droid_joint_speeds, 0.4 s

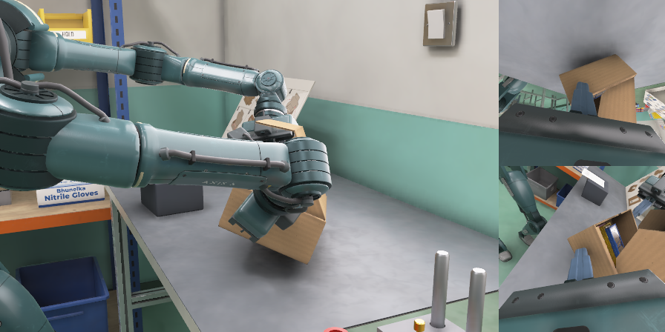R joints 72 23 -84 51 137 -80 42, 526 -51 104, -34 77 -53, 55 62 55, 0. L joints 79 44 -89 64 124 -73 -102, 558 217 103, -5 -61 -79, 92 -32 20, 0. Torso joints 338. Base. Camera 555 -816 358, -3 97 -22, 100 3 -1

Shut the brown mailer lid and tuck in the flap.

[0.01, -0.17, 0.01, -0.36, 0.06, -0.23, -0.02, 1.00, 0.01, -0.06, 0.01, -0.10, 0.00, -0.04, -0.02, 1.00, 0.000, 0.000, 0.000, 0.000]
